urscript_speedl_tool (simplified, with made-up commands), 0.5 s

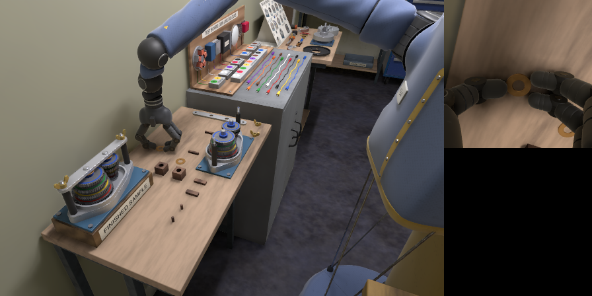R -226 654 911, 0 100 1, 100 0 -4, 27, tips 0 -25 159, 15 24 160, -15 24 160. Base. Camera 656, 0 58 81, 100 0 0

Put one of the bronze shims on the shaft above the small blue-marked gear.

speedl(in_tool([0.000, -0.001, 0.002, 0.00, 0.00, 0.00]), a=5)
rq_move(221)
set_thumb([0.000, 0.000, 0.000])
set_index([0.000, -0.007, -0.001])
set_middle([0.000, -0.007, -0.002])
set_base([0.000, 0.000, 0.000])
